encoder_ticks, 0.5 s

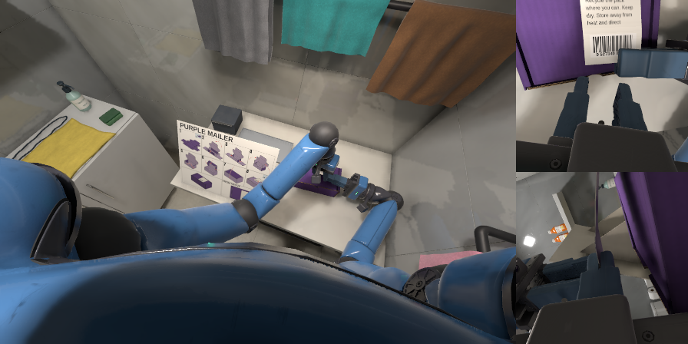R joints 34 3 87 89 -106 7, 458 -210 104, 30 95 -2, -13 2 -99, 0. L joints -42 29 95 11 -113 25, 444 -170 135, 1 -25 -97, -39 -89 23, 27. Torso joints 702. Base. Camera 94 11 749, 47 7 -88, 15 -99 0
2433,2082,3039,3057,840,2132,0,1566,2373,3132,2176,760,2334,27,702,0,0,2048

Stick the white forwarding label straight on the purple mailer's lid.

2436,2081,3036,3058,795,2135,0,1558,2533,2865,2084,789,2415,27,702,0,0,2048
